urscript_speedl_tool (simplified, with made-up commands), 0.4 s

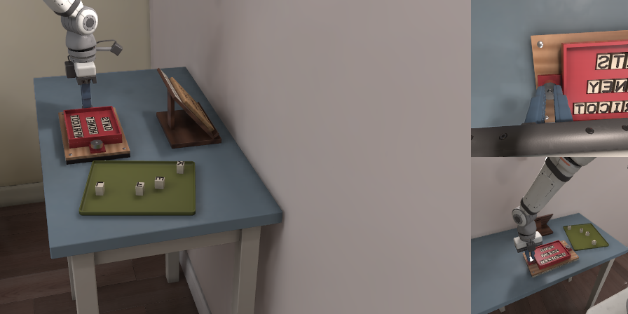R -363 684 1465, 0 100 0, 34 0 -94, 11. Base. Camera 1596, 2 49 87, 100 -5 0

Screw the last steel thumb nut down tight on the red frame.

speedl(in_tool([-0.002, 0.001, 0.000, 0.00, 0.00, 2.21]), a=5)
rq_move(230)
set_base([0.000, 0.000, 0.000])
